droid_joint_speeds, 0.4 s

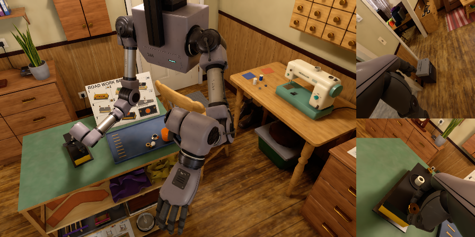R joints 13 -4 69 -38 -95 110, 438 -344 97, 1 1 -100, -31 -95 -1, 19, tips 14 30 124, 22 64 125, 5 62 125, -12 43 56, -28 40 51. L joints 41 28 99 29 -102 4, 592 425 470, 0 0 -100, -100 0 0, 96, tips 15 12 123, 26 -105 124, 5 -106 125, -16 -106 122, -40 -102 103. Torso joints 735. Base. Camera 840 642 1050, -61 -46 -65, -57 82 -5

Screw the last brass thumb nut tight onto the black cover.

[0.09, 0.01, -0.11, 0.09, -0.13, 0.25, 0.96, 0.004, -0.002, 0.002, 0.000, 0.000, 0.000, 0.000, 0.003, 0.002, 0.000, 0.000, 0.000, 0.000, 0.000, 0.000, 0.00, 0.00, 0.00, 0.00, 0.00, 0.00, 0.00, 0.000, 0.000, 0.000, 0.000, 0.000, 0.000, 0.000, 0.000, 0.000, 0.000, 0.000, 0.000, 0.000, 0.000, 0.000, 0.000, 0.000, 0.000, 0.000]
